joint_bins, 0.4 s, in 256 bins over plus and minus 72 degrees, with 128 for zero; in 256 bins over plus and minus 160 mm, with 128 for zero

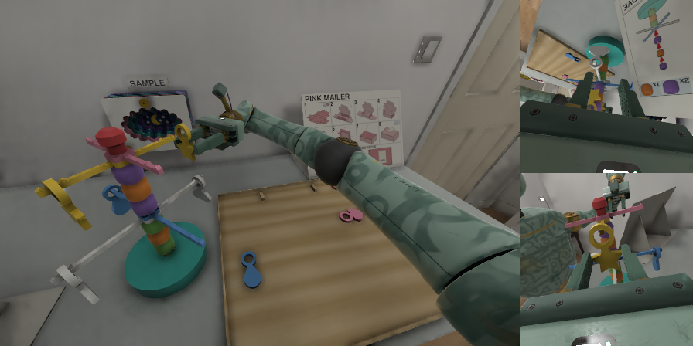R joints 105 19 -77 40 -57 129 -131, 603 -70 235, -55 84 0, 84 55 0, 46. L joints 97 73 -41 121 -93 104 -47, 457 241 235, 22 -60 -77, 94 34 0, 40. Torso joints 151. Base. Head -27 34. Camera 236 -41 399, 73 -38 -57, -46 -89 0

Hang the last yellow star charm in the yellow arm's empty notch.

126 129 131 137 133 118 136 83 128 128 128 128 128 128 128 94 128 128 128 128 128 128
